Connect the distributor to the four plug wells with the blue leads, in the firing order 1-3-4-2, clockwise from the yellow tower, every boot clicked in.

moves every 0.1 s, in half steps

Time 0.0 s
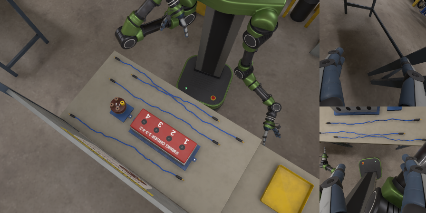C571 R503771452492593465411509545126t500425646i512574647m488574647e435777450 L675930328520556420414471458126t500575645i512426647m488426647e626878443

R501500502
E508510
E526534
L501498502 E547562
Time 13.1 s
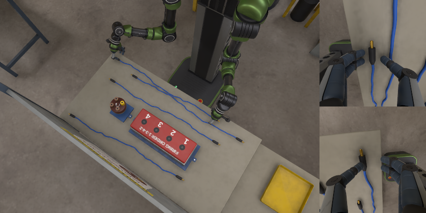C571 R404866476499600501558500582038t500470644i512526646m488526646e494839500 L565868354501600502433502426034t500526645i512475647m488475647e592839446

Ri500495500m500495500 L500512503t500496500i500505500m500505500
Rt500498501i500495500m500495500 Li500505500m500505500
Rt500498502i500495500m500495500 Li500505500m500505500
Rt500498502i500495500m500495500 Lt500497501i500505500m500505500
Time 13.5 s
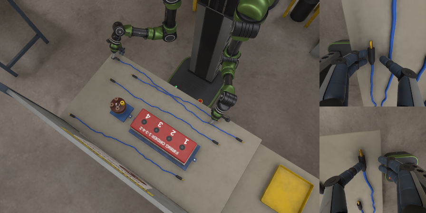C571 R404866476499600500558501582034t500469643i512520646m488520646e495839500 L565868353501600501433501426027t500524645i512481647m488481647e592839446

Rt500497502i500495500m500495500 Lt500497501i500505500m500505500
Ri500495500m500495500 Lt500496501i500505500m500505500
Rt500499502i500495500m500495500 Li500505500m500505500
Rt500499502i500495500m500495500 Lt500495500i500505500m500505500
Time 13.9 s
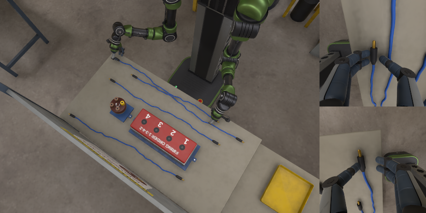C571 R404867476499600500558501582035t500462644i512514647m488514647e495839500 L565868353500600501433501426020t500524646i512486647m488486647e592839446

Rt500499501i500495500m500495500 Lt500495500i500505500m500505500
Rt500500501i500495500m500495500 Lt500495500i500505500m500505500
Ri500496500m500496500 Lt500495500i500505500m500505500
Ri500496500m500496500 Lt500495500i500506500m500505500
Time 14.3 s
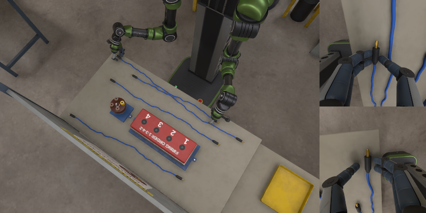C571 R404868477500600501558499582031t500461645i512509646m488509646e495839500 L565868353501600501433501426013t500522646i512491647m488492647e592839446

Ri500495500m500496500 Lt500494498i500505498m500504498
Ri500498500m500498500 Lt500481492i500513493m500512493
Rt500514498i500492496m500492496 Lt500470484i500522487m500520488
Rt500528493i500483491m500483491 Lt500468483i500524486m500523487
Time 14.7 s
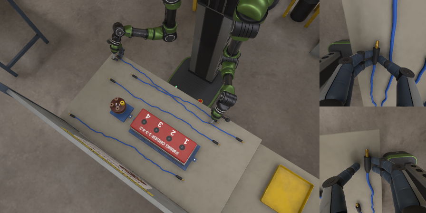C571 R404868476500600501558499582021t500465645i512503644m488503644e495839500 L565868354501600501433502426008t500518644i512493646m488494645e592839446

Rt500538487i500477487m500477487 Lt500470484m500523487
Rm500482490
Rt500528489i500480489m500481490
R503504505t500514496i500489495m500490495
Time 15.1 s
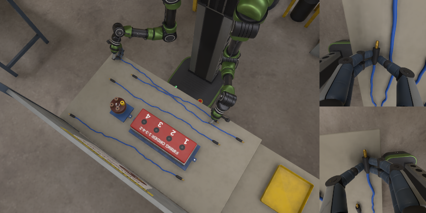C571 R404869476501600502558498582009t500473643i512499643m488499643e495839500 L565868354501600502433502426008t500518643i512493646m488494645e592839446

R503498505500500500500t500499500i500500499m500500499
R503486505495500503500t500498500i500502499m500502499
R503468508489500508500t500498500i500503500m500503500
R504450509482500513500t500497500i500504500m500504500
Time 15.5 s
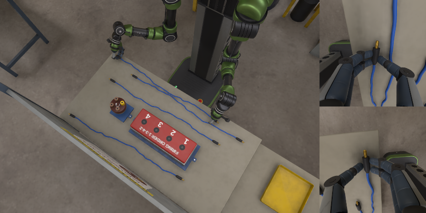C571 R404866477498600498558502582014t500470643i512502643m488501643e496839501 L565868353502600502433503426008t500518643i512492646m488494645e592839446

R508442511476500517500t500492501i500514502m500514502
R508448511472500520500t500483502i500531503m500531503
R508460511472500520500t500485502i500530503m500530503
R506476508477500516500t500492501i500523501m500523502
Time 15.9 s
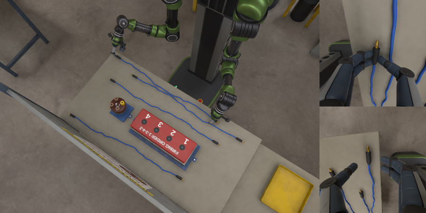C571 R405858479488598483557521580058t500454645i512530646m488529646e501839501 L565868353502600502433502426008t500518643i512493646m488494645e592839446

R505488504484500509500t500500501m500512501
R504496502491500504500t500504500
Rt500505500m500503500
Rt500506500
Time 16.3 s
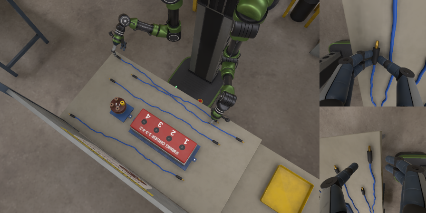C571 R405857479485596478556527579062t500458645i512537646m488537647e504839501 L565868353502600502433503426008t500518643i512493646m488494645e592839446

Rt500504500
hold
hold
R502504499503502498500t500504500i500496500m500496500
R500510500510502493500t500505500i500495500m500495500
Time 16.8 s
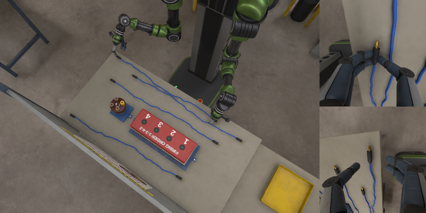C571 R405857479486597479556526578056t500462645i512536646m488536647e504839501 L565868353502600502433502426008t500518643i512493646m488494645e592839446

R500520500520504486500t500505500m500495500
R500528503528506480500t500505500i500496500m500495500
R501536502531508478500t500505500i500496500m500495500 Lt500471485i500525486m500524486
R501538502531510478500t500505500i500496500m500495500
